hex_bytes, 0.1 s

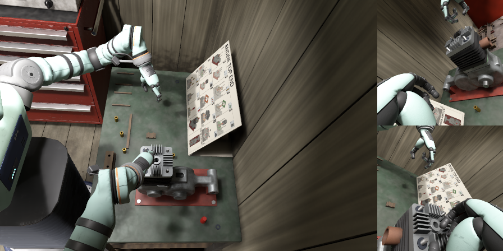R -36 728 291, 1 99 14, 59 -12 80, 15, tips 14 20 91, 14 58 92, 6 36 62. L -30 759 574, 11 98 -17, -65 19 73, 37, tips 13 -5 97, 12 -73 98, 5 -36 62. Base. Camera 1797, 11 85 52, 99 -13 0

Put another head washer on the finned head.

75A6E579A7DF7DE755D018008008008008008008008008007018818B27F47C46ACB3D8037C37FB8028367F5800800800800800800
